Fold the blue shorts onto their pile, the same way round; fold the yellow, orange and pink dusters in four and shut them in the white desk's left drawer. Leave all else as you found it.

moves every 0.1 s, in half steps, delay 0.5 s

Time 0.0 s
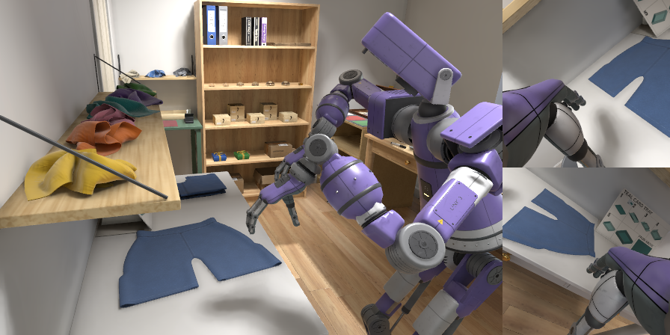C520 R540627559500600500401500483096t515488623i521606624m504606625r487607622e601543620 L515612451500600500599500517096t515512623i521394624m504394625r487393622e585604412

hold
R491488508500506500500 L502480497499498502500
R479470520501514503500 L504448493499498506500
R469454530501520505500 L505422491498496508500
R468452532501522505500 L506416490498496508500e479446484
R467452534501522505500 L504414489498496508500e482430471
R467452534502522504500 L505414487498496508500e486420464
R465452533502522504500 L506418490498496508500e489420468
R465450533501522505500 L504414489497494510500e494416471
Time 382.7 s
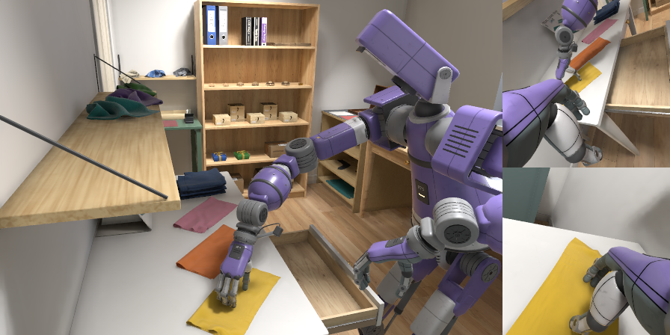C520 R493664448500600499455499411058t515510625i521583625m504583625r487584622e541591528 L572627411500600500583500444055t515488625i521418625m504418625r487418622e661567375

R499508502t500500499
hold
Rm500501500
Rt499501500
Rt499504500i500497500m500497500r500497500
Rt500506500i500495500m500495500r500495500
hold
Rt500505500i500495500m500495500r500495500
Rt500505500i500495500m500495500r500495500
Ri500495500m500495500r500495500
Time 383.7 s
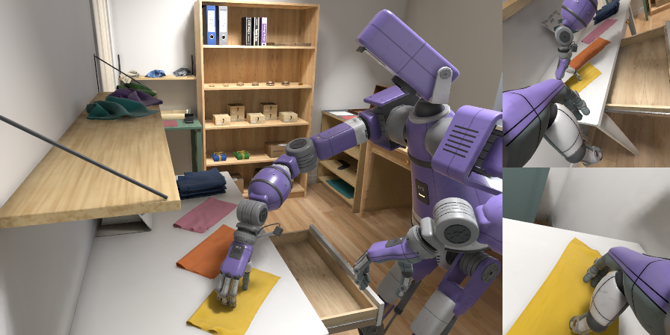C520 R493664448500600499455499411058t515510624i521583625m504583625r487583622e541591528 L572627411500600500583500444055t515488625i521418625m504418625r487418622e661567375

Rt500505500i500495500m500495500r500494500
Ri500495500m500495500r500494500
Rt500505500i500495500m500495500r500494500
Ri500495500m500495500r500494500
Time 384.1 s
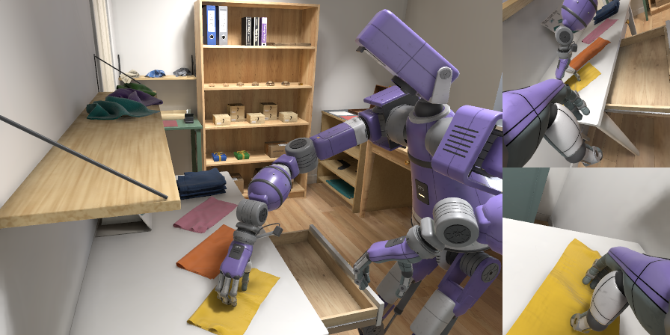C520 R492664448500600499455499411050t515513624i521578625m504578625r487578622e541591528 L572627411500600500583500444055t515488625i521418625m504418625r487418622e661567375

Rt500505500i500495500m500495500r500494500
Rt500505500i500495500m500495500r500494500
Rt500505500i500495500m500495500r500494500
Rt500505500i500495500m500495500r500494500
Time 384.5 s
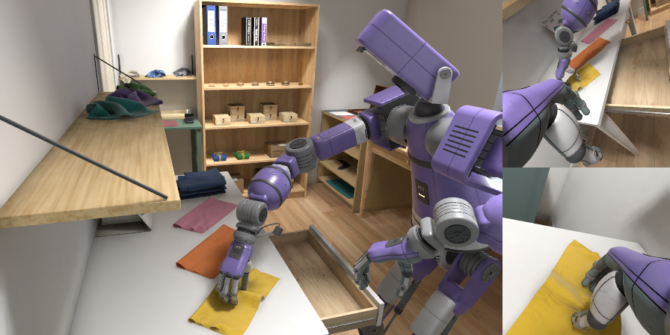C520 R492664448500600499455499411041t515516624i521572625m504572625r487570622e541591528 L572627411500600500583500444055t515488625i521418625m504418625r487418622e661567375

Rt500505500i500495500m500495500r500494500
Rt500506500i500495500m500495500r500494500
Rt500506500i500494500m500495500r500494500
Rt500506500i500494500m500495500r500494500
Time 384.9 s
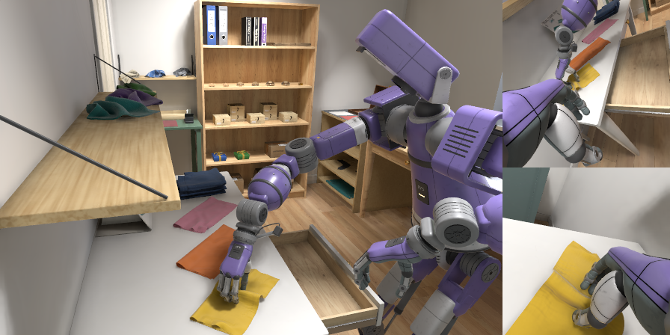C520 R492664448500600499455499411031t515520624i521566625m504566625r487562622e541591528 L572627411500600500583500444055t515488625i521418625m504418625r487418622e661567375

R502508501t500507500i500494500m500495500r500494499
Rt501507500i500493500m500495500r500494499
Rt501507500i500493500m500495500
R502508501t501507500i500492499m500495500
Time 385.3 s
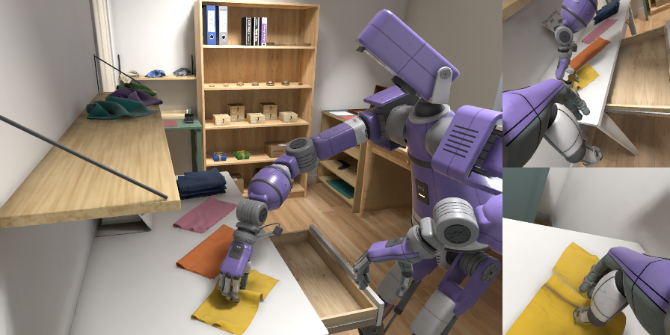C520 R492664448500600499455499411023t515523625i521562626m504560625r487556622e541591528 L572627411500600500583500444055t515488625i521418625m504418625r487418622e661567375

Rt500508500i500493498m500495500
Rt500508499m500495500
Rt501510497i500495498m500498499
R502508501t503525492i499488495m501494497
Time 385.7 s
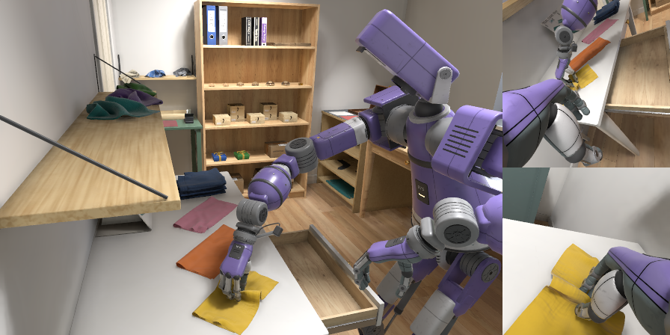C520 R493664448500600499455499411009t515530625i521554626m504554625r487548621e541591528 L572627411500600500583500444055t515488625i521418625m504418625r487418622e661567375

R502506501t504536484i498481491m501491495
Rt505540481i497480489m501490494
R500508500
Rt505539481
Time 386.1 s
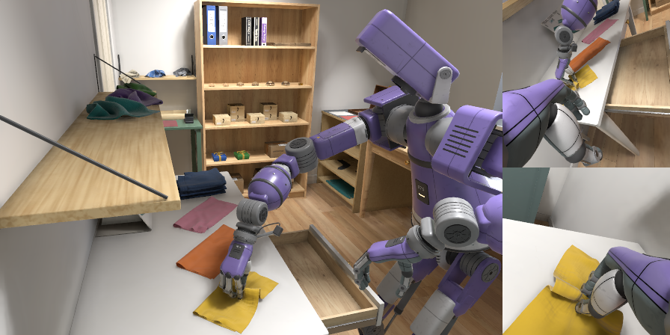C520 R493664448500600500455499411002t515532626i521548625m504549626r487548621e541591528 L572627412500600500583500444055t515488625i521418625m504418625r487418622e661567375

hold
hold
hold
hold
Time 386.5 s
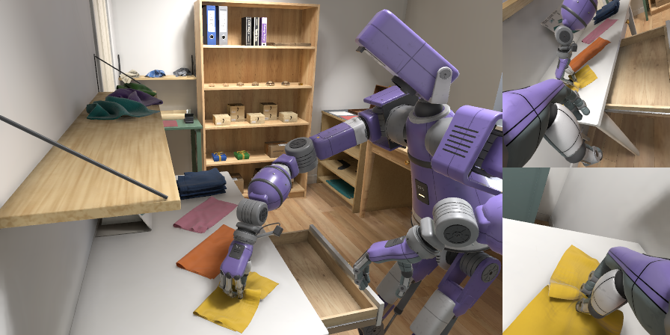C520 R493664448500600500455500411000t515534625i521549625m502548625r487548621e541591528 L572627411500600500583500444055t515488625i521418625m504418625r487418622e661567375

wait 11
R502508501
hold
hold
Rm503490495
hold
hold
hold
hold
hold
hold
hold
R500494500
R500484500
R499476502
R500474500
R500474500
R501474498
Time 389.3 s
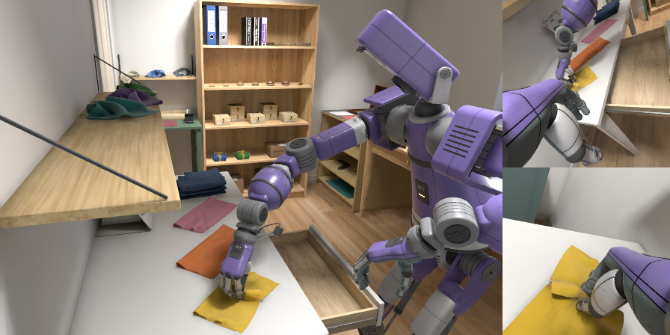C520 R493664448500600500455500411000t515535625i521549625m502548625r487548621e541591529 L572627411500600500583500444055t515488625i521418625m504418625r487418622e661567375

R500474500
R500472500
R499474502
R500474500
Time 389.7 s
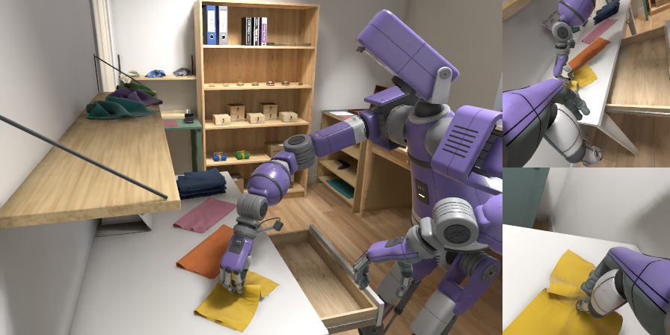C520 R493659448500600499455499411000t515535625i521549625m502548625r487548621e540589530 L572627411500600500583500444055t515488625i521418625m504418625r487418622e661567375

R500484500
hold
hold
hold
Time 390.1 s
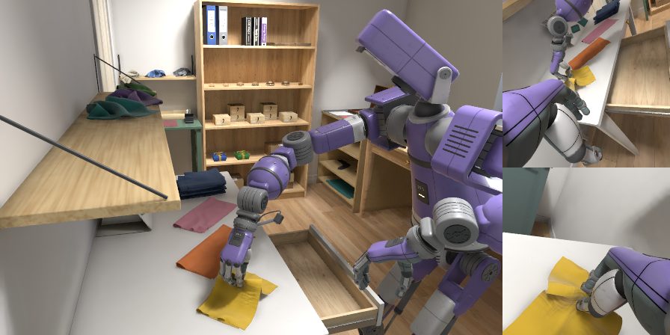C520 R493654448500600500455499411000t515535625i521549625m502548625r487548621e538586532 L572627411500600500583500444055t515488625i521418625m504418625r487418622e661567375

hold
R501486498
R501470498
R500460500
R499460502e492472507
R500460500
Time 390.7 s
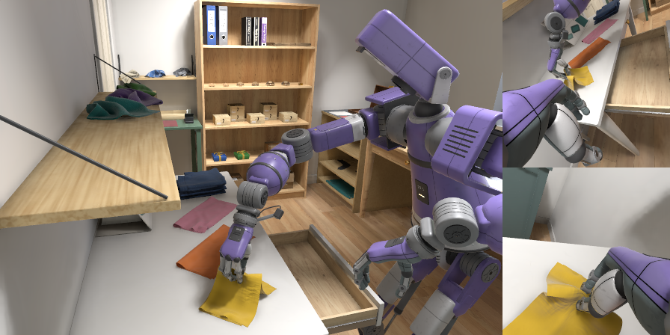C520 R493651448500600500455499411000t515535625i521549625m502548625r487548621e538584533 L572627411500600500583500444055t515488625i521418625m504418625r487418622e661567375

R499460497
R500462500
R500462500
R500462500
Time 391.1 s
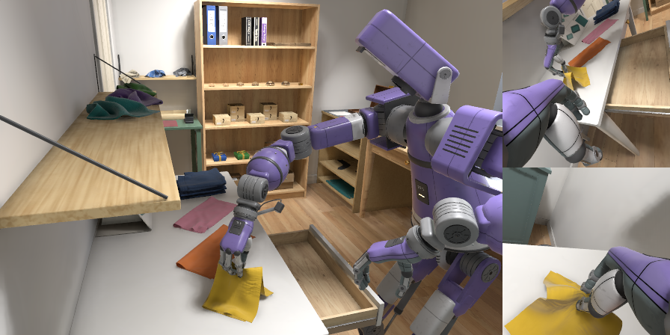C520 R493645448500600499455499411000t515535625i521549625m502548625r487547621e537582534 L572627411500600500583500444055t515488625i521418625m504418625r487418622e661567375

R502462501
R520472505501494498500
R539486509501486498500
R549494512500484500500
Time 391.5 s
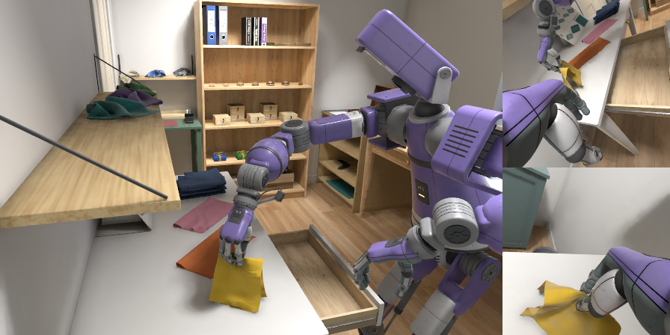C520 R493637448500600500455499411000t515535625i521549625m502548625r487547621e536577535 L572627411500600500583500444055t515488625i521418625m504418625r487418622e661567375

R548492514500482500500e498490531
R548492514500482500500e497488529
R549492512501484498500
R550496513501484498500
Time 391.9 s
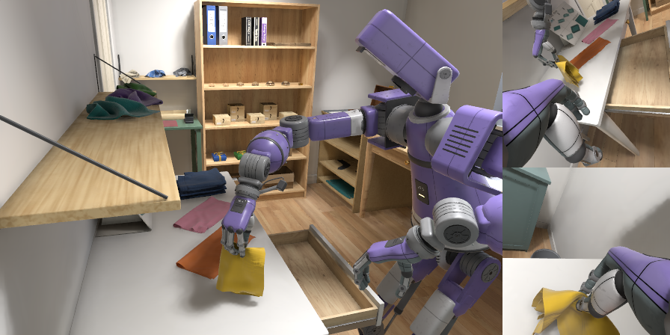C520 R496631449500600500459500409000t515535625i521549625m502548625r487547621e535573539 L572627411500600500583500444055t515488625i521418625m504418625r487418622e661567375

R549492512501484498500
R549494512500482500500
R549494512500482500500
R550494513500482500500
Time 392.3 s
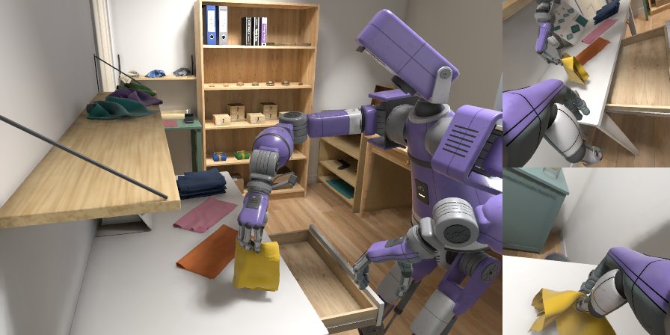C520 R506629451500600500470500405000t515535625i521549625m502548625r487547621e535571545 L572627411500600500583500444055t515488625i521418625m504418625r487418622e661567375

R549494512501484498500
R549498512501484498500e501494514
R550502513501484498500
R550504513500486500500
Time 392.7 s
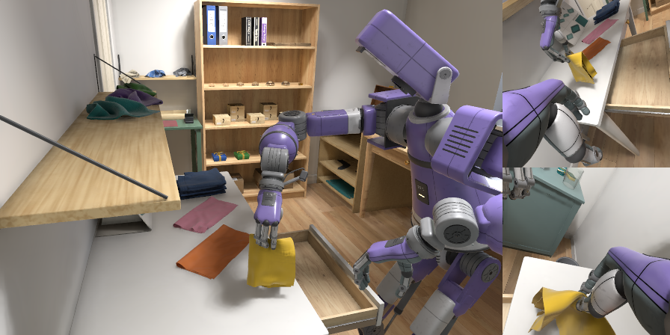C520 R515628453500600500480500402000t515535625i521549625m502548625r487547621e535571549 L572627411500600500583500444055t515488625i521418625m504418625r487418622e661567375

R550506513500486500500
R550504513501484498500
R549504512501484498500
R549504512500486500500
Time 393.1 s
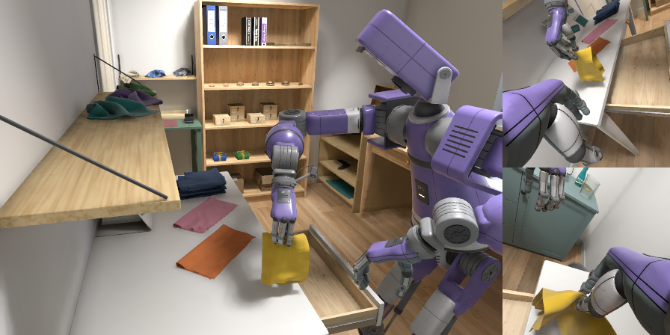C520 R525627456500600500492500400000t515535625i521549625m502548625r487547621e535571553 L572627411500600500583500444055t515488625i521418625m504418625r487418622e661567375

R549506512500486500500e501498510
R550506513501486498500
R550504513501484498500
R550504513500484500500
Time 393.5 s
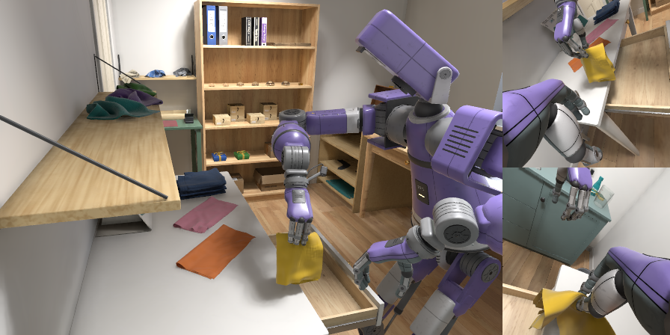C520 R537628459500600500504500400000t515535625i521549625m502548625r487547621e536572556 L572627411500600500583500444055t515488625i521418625m504418625r487418622e661567375

R546508513500486500500
R536520509501490498500
R524534507501492498500
R516542505
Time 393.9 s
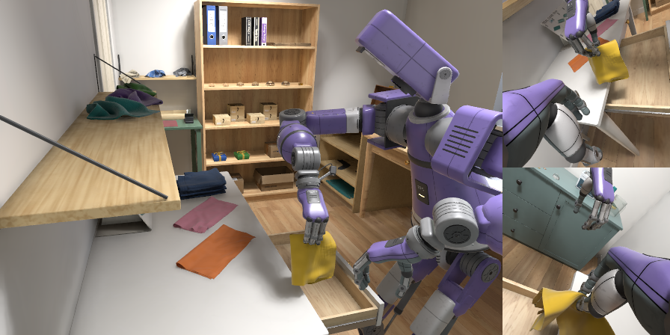C520 R546629461500600501512501401000t515535625i521549625m502548625r487547621e536571558 L572627411500600500583500444055t515488625i521418625m504418625r487418622e661567375

R514542504498496499500
R516542505500496500500e503518499
R516542505500496500500
R517542503500496500500
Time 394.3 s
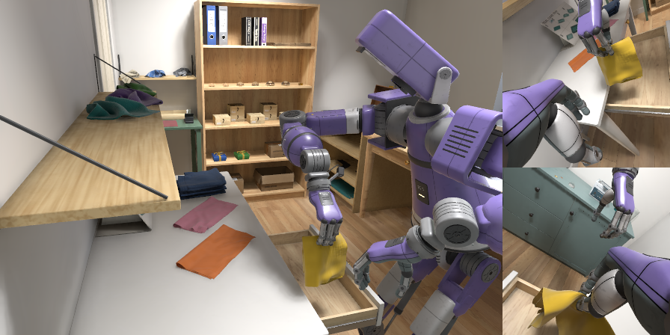C520 R554633463500600501522501402000t515535625i521549625m502548625r487547621e537575559 L572627411500600500583500444055t515488625i521418625m504418625r487418622e661567375

R516540505500496500500
R510524503
R503510502
hold
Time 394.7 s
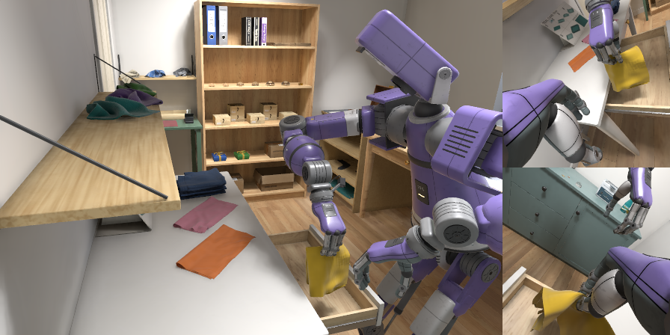C520 R558642464501600501525501403000t515535625i521549625m502548625r487547621e537579558 L572627411500600500583500444055t515488625i521418625m504418625r487418622e661567375

hold
hold
hold
hold
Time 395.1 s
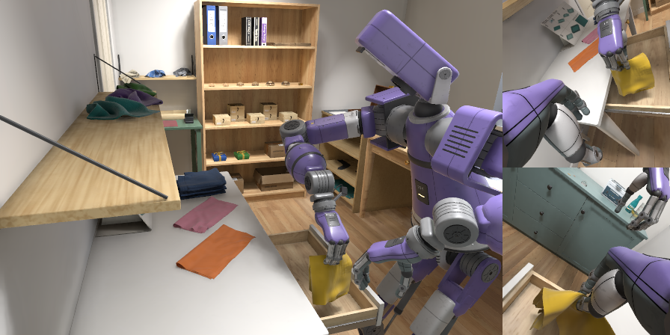C520 R560647465501600501526500403000t515535625i521549625m502548625r487547621e538582558 L572627411500600500583500444055t515488625i521418625m504418625r487418622e661567375

hold
hold
hold
hold
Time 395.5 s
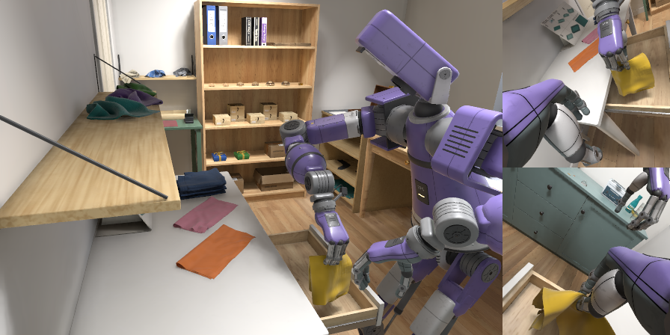C520 R560647465501600501526501403000t515535625i521549625m502548625r487547621e538582558 L572627411500600500583500444055t515488625i521418625m504418625r487418622e661567375

hold
hold
hold
R492506526502500501500
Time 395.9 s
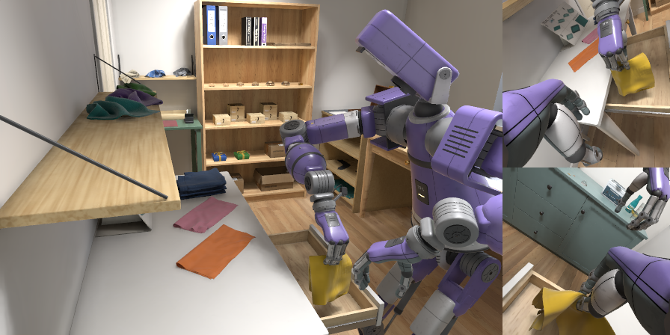C520 R560647465501600501526501403000t515535625i521549625m502548625r487547621e538582558 L572627411500600500583500444055t515488625i521418625m504418625r487418622e661567375

R487510550503500502500
R484512564505500503500
R484512564506498501500
R482512563506498501500e513482549
R481512565508500502500
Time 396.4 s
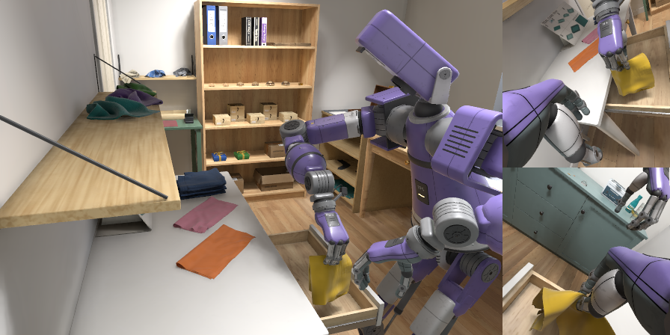C520 R560647465500600501526501404000t515535625i521549625m502548625r487547621e538582560 L572627411500600500583500444055t515488625i521418625m504418625r487418622e661567375

R482512563
R484514564506500501500
R484514564508500502500
R483512562508500502500
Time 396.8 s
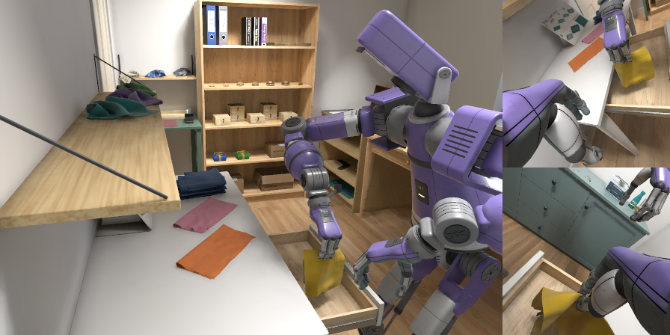C520 R557649476499600504527504404000t515535625i521549625m502548625r487547621e541581568 L572627412500600500583500444055t515488625i521418625m504418625r487418622e661567375

R482512563506500501500
R485514558506500501500
R493518528506500501500
R502520492506500501500e487504479
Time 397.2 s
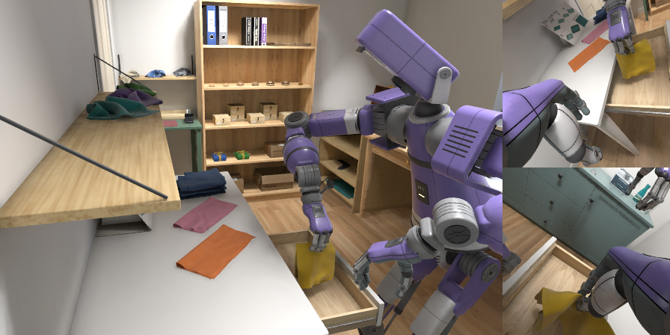C520 R553652490498600508526508404000t515535625i521549625m502548625r487547621e545578579 L572627411500600500583500444055t515488625i521418625m504418625r487418622e661567375

R508520470506498501500
R507520467505500503500
R509524468505500503500
R510524467505500503500
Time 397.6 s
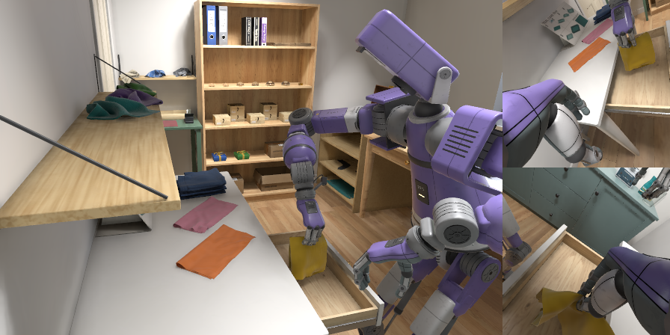C520 R549655504496599513526513404000t515535625i521549625m502548625r487547621e550577588 L572627412500600500583500444055t515488625i521418625m504418625r487418622e661567375

R509524464506500501500
R509524464506500501500
R510524467506500501500
R510524467505500503500
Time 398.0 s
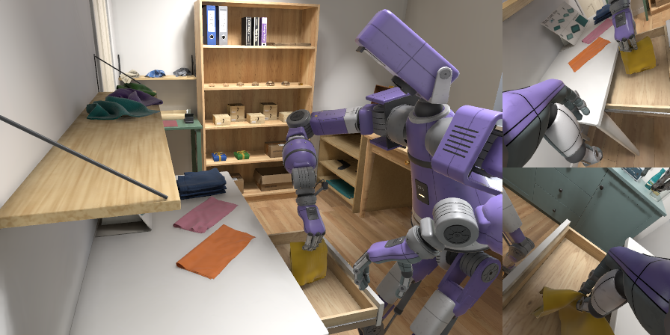C520 R551659498495598517526517405000t515535625i521549625m502548625r487547621e546580580 L572627411500600500583500444055t515488625i521418625m504418625r487418622e661567375

R510526467505500503500
R510526467508500502500
R509524468508500502500
R510526467508500502500e493514448
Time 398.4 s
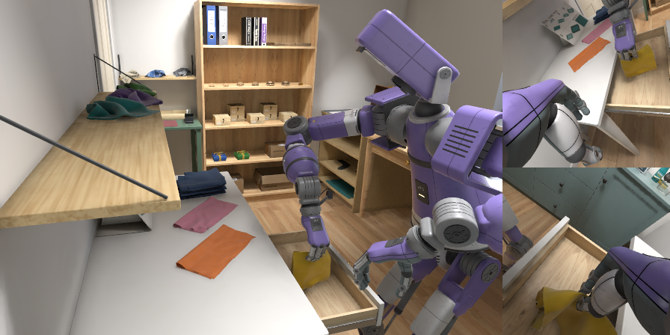C520 R552664491494598521526522406000t515535625i521549625m502548625r487547621e542584571 L572627411500600500583500444055t515488625i521418625m504418625r487418622e661567375

R509526468508500502500
R509526468508500502500
R508526470506500501500
R508524470505500503500
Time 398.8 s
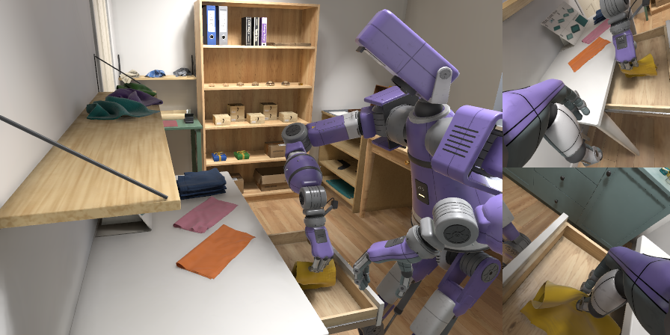C520 R554670485493596526526527407000t515535625i521549625m502548625r487547621e541589561 L572627411500600500583500444055t515488625i521418625m504418625r487418622e661567375

R508524470505500503500
R507524472505500503500
R509524473506500501500
R509524473506500501500
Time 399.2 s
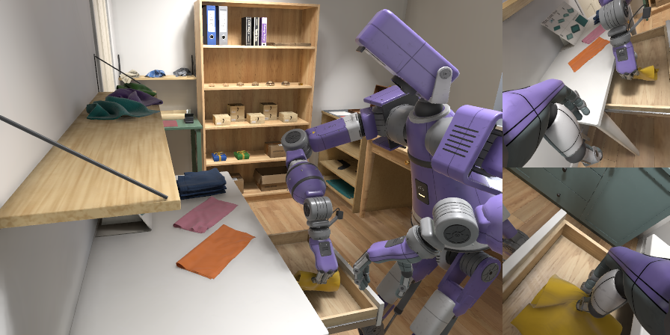C520 R556674479492595531525532409000t515535625i521549625m502548625r487547621e540591553 L572627411500600500583500444055t515488625i521418625m504418625r487418622e661567375

R508520474505500503500
R508516479503500502500
R506512482
R506514482502500501500
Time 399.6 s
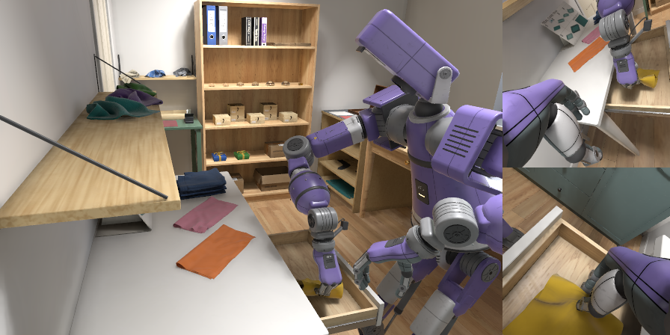C520 R557679473490593535525536410000t515535625i521549625m502548625r487547621e541595544 L572627411500600500583500444055t515488625i521418625m504418625r487418622e661567375

R505514480503500502500
R506512482
R503506490
R502502497
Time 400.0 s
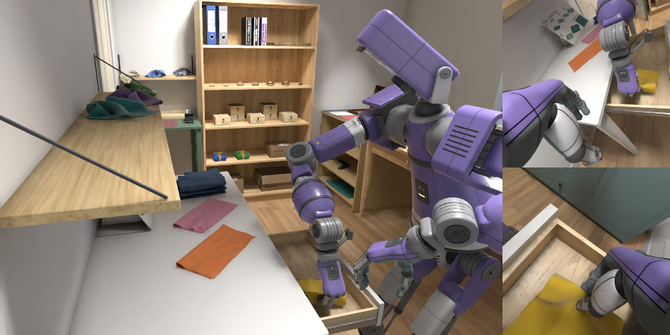C520 R559683468489592538524540412000t515535625i521549625m502548625r487547621e543598537 L572627411500600500583500444055t515488625i521418625m504418625r487418622e661567375

hold
hold
hold
Rt505537482
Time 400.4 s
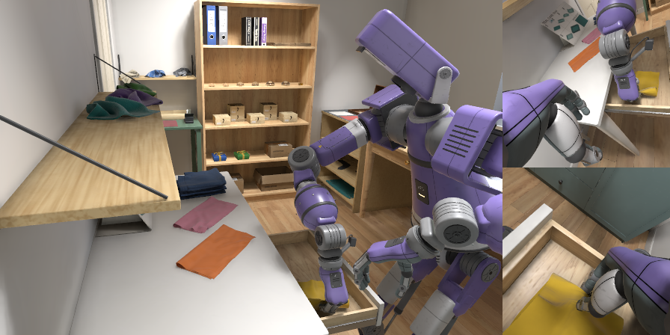C520 R560686465488591540524542412000t515536625i521550625m502548625r487547621e545600531 L572627411500600500583500444055t515488625i521418625m504418625r487418622e661567375

R499498502498500499500t504530486i498483492m502494496r500503501
R499498502497500498500t502513495i500499498m502505499r500508501
R499498502495500497500t500497499i500512501m501514501r500512500
R500498500t500493500i499514500m501513500r500514500
R500496500497500498500t500490501i499514500m502513500
R500496500494500499500t500493501i500507500m501508500r500506500
